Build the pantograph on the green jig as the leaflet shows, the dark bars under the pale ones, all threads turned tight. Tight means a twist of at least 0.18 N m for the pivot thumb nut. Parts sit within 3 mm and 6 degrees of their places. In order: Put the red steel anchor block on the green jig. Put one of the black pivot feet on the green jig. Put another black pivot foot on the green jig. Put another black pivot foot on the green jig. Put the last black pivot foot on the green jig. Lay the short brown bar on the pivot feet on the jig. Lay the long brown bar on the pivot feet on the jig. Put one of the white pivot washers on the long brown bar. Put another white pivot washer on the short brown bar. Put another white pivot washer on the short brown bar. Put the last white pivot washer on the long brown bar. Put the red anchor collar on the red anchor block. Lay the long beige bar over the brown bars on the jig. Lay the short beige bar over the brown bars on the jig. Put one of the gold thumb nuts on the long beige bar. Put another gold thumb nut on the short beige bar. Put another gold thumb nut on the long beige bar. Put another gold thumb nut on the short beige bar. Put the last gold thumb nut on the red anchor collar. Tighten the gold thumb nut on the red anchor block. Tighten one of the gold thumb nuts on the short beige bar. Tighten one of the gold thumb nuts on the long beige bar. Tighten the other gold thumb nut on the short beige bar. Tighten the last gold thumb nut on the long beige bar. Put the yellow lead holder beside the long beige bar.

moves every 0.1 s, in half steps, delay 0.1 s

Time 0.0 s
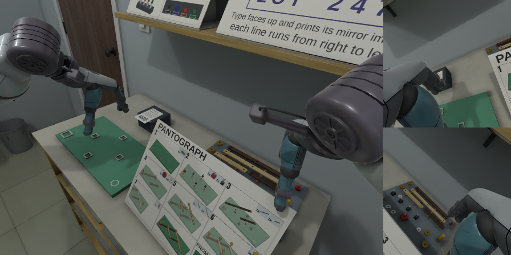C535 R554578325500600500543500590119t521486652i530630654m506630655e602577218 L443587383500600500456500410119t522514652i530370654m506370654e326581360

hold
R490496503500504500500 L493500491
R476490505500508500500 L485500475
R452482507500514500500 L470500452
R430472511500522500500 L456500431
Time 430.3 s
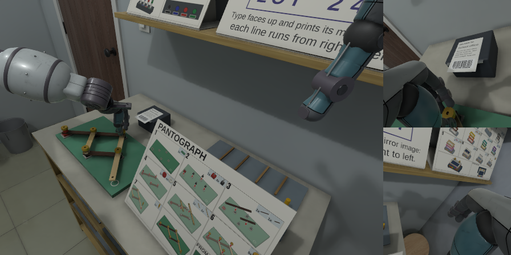C535 R549521296500600500600500507119t521486652i530630654m506630655e565496192 L434635434499600499491499400017t522461652i533423654m509423653e328539385

L496500501499588496500
L498500500499572496500
L500500500500564498500e493472487
L500500502500556498500
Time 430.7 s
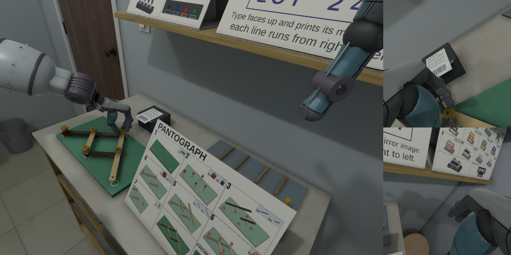C535 R549521296500600500600500507119t521486652i530630654m506630655e565496192 L433635433499600500437499423017t522460652i533422654m509423653e321528378

L500500502499546496500
L498500500498540499500
L500500500498538499500e516478507
L500500502498538499500
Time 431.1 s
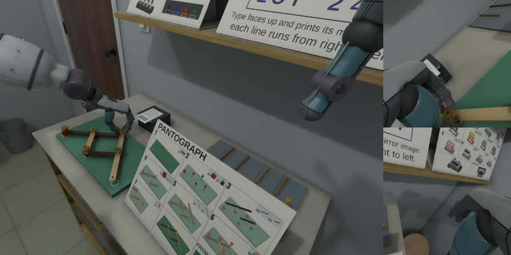C535 R549521296500600500600500507119t521486652i530630654m506630655e565496192 L433635434500600500415500447017t522460652i533422654m509423653e322524377

L500500502500538498500
L500500502500540500500
L500500500500544500500
L500502500498548500500t499490497i499507498
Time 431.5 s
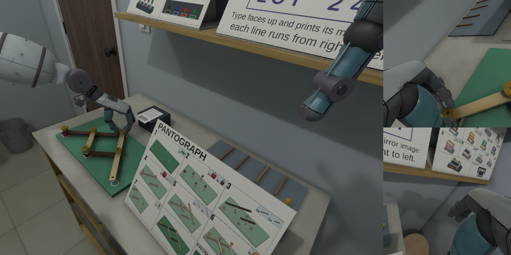C535 R549521296500600500600500507119t521486652i530630654m506630655e565496192 L433635434500600500404500473017t523460652i533422654m509423653e322525378

L500502500498548500500
L500500502498556500500
L500500502500572500500
L500502502500586500500
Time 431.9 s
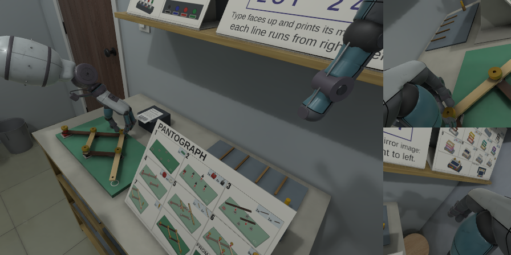C535 R549521296500600500600500507119t521486652i530630654m506630655e565496192 L433635434501600500401501510016t522460652i533422654m509423653e323534381

L500502502498596500500
L502502501499602502500
L502502501499606504500
L500502500501608504500
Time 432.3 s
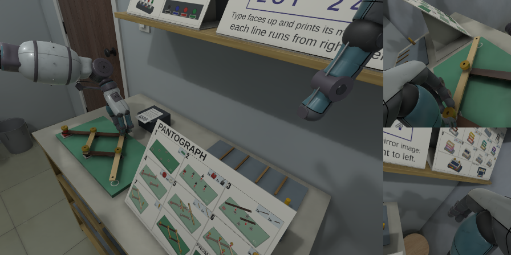C535 R549521296500600500600500507119t521486652i530630654m506630655e565496192 L434635435502600500430501571016t522460652i533423654m509423653e333546389

L500502500501608504500
L500502500501602504500
L500500502499566506500
hold
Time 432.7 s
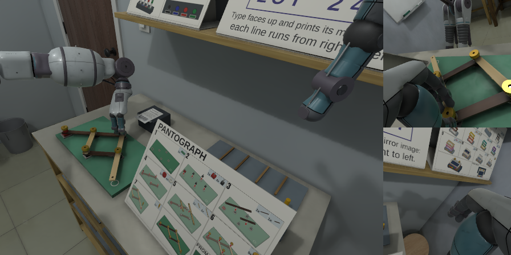C535 R549521296500600499600500507119t521486652i530630654m506630655e565496192 L434635434503600500495501600016t522460652i533423654m509424653e348558397

hold
hold
L498502500500488502500t498493498i500504499m500503499
L498502500500470502500t499498500i500501500m500501500
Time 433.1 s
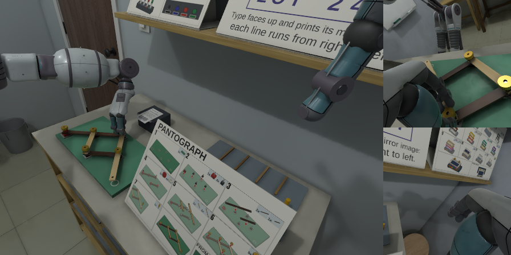C535 R549521296500600500600500507119t521486652i530630654m506630655e565496192 L434635435501600499499501600016t523460652i533423654m509424653e351561398

L496502501500442500500t500501500i500499500m500499500
L496502501498420499500
L496500501495408497500t501500500i500499500m500499500
L496500501495406495500t501501500i500499500
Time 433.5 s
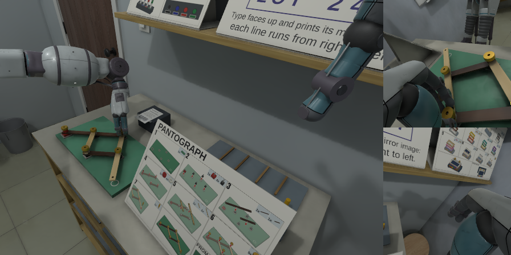C535 R549521296500600500600500507119t521486652i530630654m506630655e565496192 L434636435501600498456502590020t522462652i534421654m509422653e344556395

L496500501496404493500t501501500i500498500m500498500
L496500499496404493500e427430451
L495500497498404492500
L495498497500412490500t499502500i500499500m500499500
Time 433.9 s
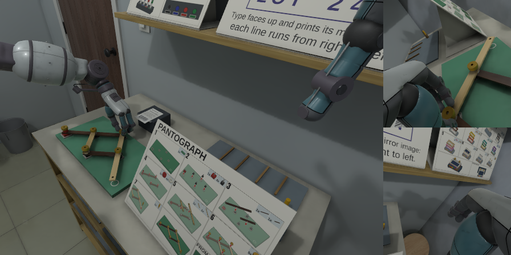C535 R549521296500600500600500507119t521486652i530630654m506630655e565496192 L434636435505600497410506543023t523463652i534420654m509420653e331543387

L495498497500442492500
L498500499i500499500m500499500
Lt500501500i500499500
Lt500502501m500498501
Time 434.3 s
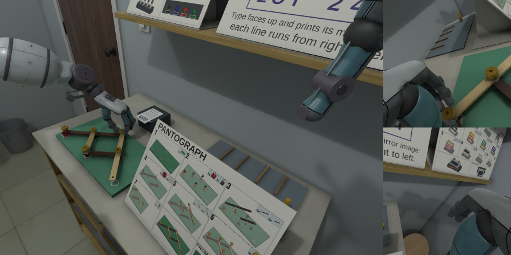C535 R549521296500600500600500507119t521486652i530630654m506630655e565496192 L433636434509600499401509511025t522465652i534419654m509419653e323534381

Li500499500
hold
hold
hold
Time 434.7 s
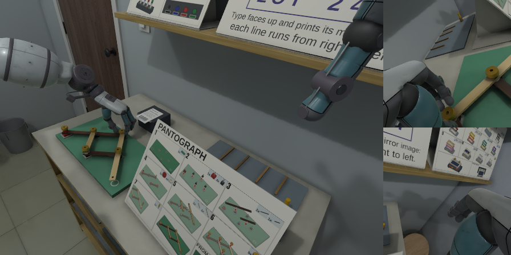C535 R549521296500600500600500507119t521486652i530630654m506630655e565496192 L433636434510600499401510511028t522467653i534418654m509417654e323534380

L500500500
hold
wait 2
Lt500496500i500502500m500503500
Lt500494500i500506500m500507500
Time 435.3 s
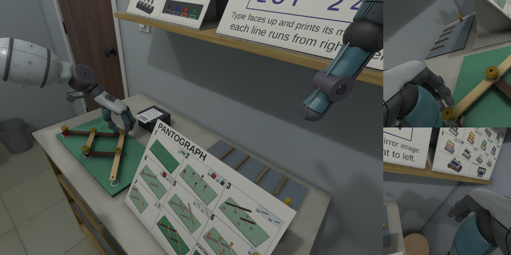C535 R549521296500600500600500507119t521486652i530630654m506630655e565496192 L433636434510600499401510511029t522467653i534418654m509417654e323534380

Li500509500m500506500
Lt499495500i500504500m500505500
Lt500499500i499500500m500501500
Lt501487496i499504498m500505497
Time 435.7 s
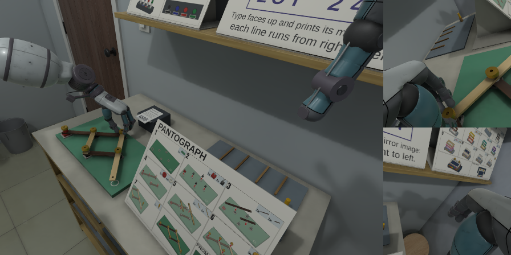C535 R549521296500600500600500507119t521486652i530630654m506630655e565496192 L433636434510600499401510511018t522462654i534423655m509423655e323534380

Lt502476491i498511496m499511495
hold
L500500500500518500500t502479493i498511497
L500500502500552500500
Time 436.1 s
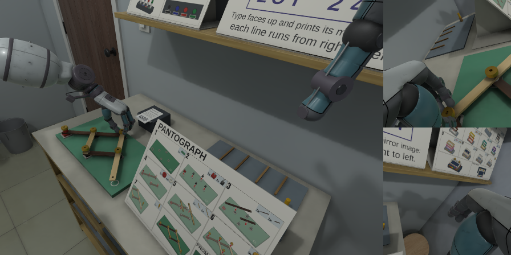C535 R549521296500600500600500507119t521486652i530630654m506630655e565496192 L433636434509600499401510512015t522459652i534423654m509423654e323534380

L503500503500580500500t501479493i498513496m500512495
L505502503500590502500t500475491i498514495m500513494
L505500503500592502500t500472489i498515495m500514494
L504500501499592502500t499470488i497516494
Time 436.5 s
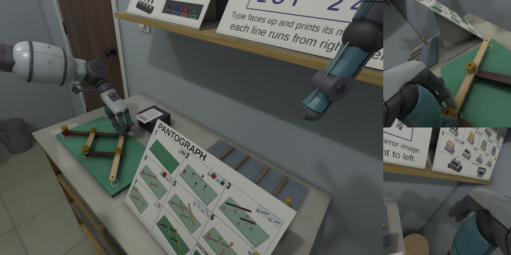C535 R549521296500600499600500507119t521486652i530630654m506630655e565496192 L433636435508600496422509561014t525459653i534423654m509425654e331544387

L504502501499592502500
L504502499499592504500
L504500499499572504500
L501500498499538504500t496471489m499510496
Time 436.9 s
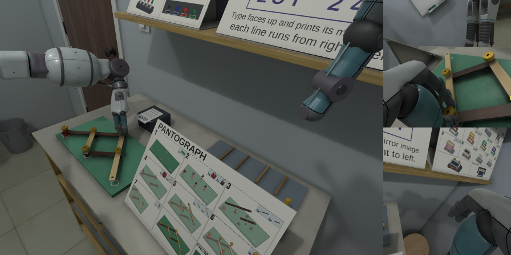C535 R549521296500600499600500507119t521486652i530630654m506630655e565496192 L434636435505600492467509594013t527459653i533422654m509427653e346557396

Lt494472489m500508496
hold
Lt493473489i498517494
L496500499500494500500t496486496i499509498m500504499
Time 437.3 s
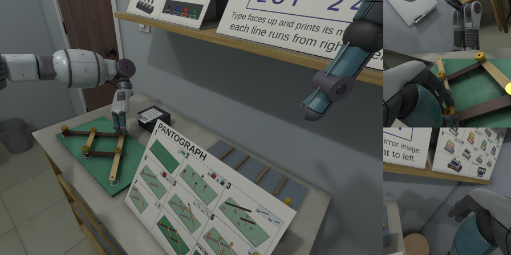C535 R549521296500600499600500507119t521486652i530630654m506630655e565496192 L435636435502600491482509598013t527459653i533422655m508428653e351561398

L496500499500482500500t501500500i499500500m499500500
L493500497500458500500t500501500i500499500
L493500497500430500500m500500499
L491500498500410500500t500499500i500499500m500499500
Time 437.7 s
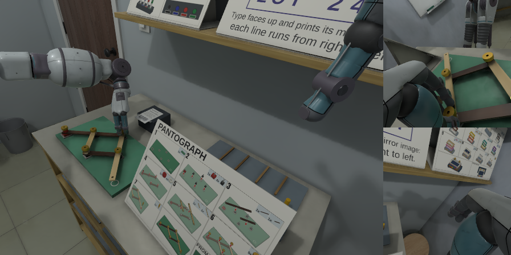C535 R549521296500600500600500507119t521486652i530630654m506630655e565496192 L434636435503600492463509592017t527462653i533420655m507427654e348558397

L493500496500402498500t501499500i500499500
L493498496501400498500t500504500i500495500m500496500e416420448
L495498495501400498500t497505500i500496500m501493500
L495498497501420496500t496505500i500498500m502492500
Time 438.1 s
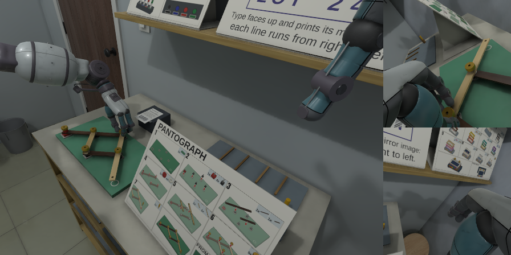C535 R549521296500600500600500507119t521486652i530630654m506630655e565496192 L433636434506600496413508548023t527464653i533417655m508422654e332544388

L495500497501458496500t496502500i500501500m501495501
L500498500501486496500m500499501
Lt498500500m500501500
hold
